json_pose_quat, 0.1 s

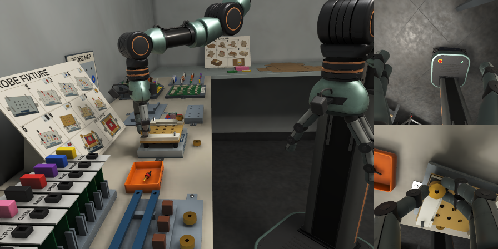R 624 -267 82, 0 0 -100, -36 -93 0, 15, tips 0 -17 145, 12 15 146, -12 15 146. L 484 183 114, 0 0 -100, 0 -100 0, 126, tips 0 75 145, 12 -74 147, -12 -74 147. Base. Camera 941 364 348, -56 -75 -35, -79 61 -5
{"right": {"position": [0.624, -0.267, 0.082], "rotation": [0.002, -0.983, 0.182, 0.001], "gripper": 0.015, "thumb": [0.000, -0.017, 0.145], "index": [0.012, 0.015, 0.146], "middle": [-0.012, 0.015, 0.146]}, "left": {"position": [0.484, 0.183, 0.114], "rotation": [0.000, 1.000, 0.000, -0.001], "gripper": 0.126, "thumb": [0.000, 0.075, 0.145], "index": [0.012, -0.074, 0.147], "middle": [-0.012, -0.074, 0.147]}, "base": [0.000, 0.000, 0.000]}

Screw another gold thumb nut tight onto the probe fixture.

{"right": {"position": [0.624, -0.268, 0.082], "rotation": [0.000, -0.907, 0.421, -0.001], "gripper": 0.000, "thumb": [0.000, -0.005, 0.140], "index": [0.012, 0.007, 0.143], "middle": [-0.012, 0.007, 0.143]}, "left": {"position": [0.484, 0.182, 0.114]}}
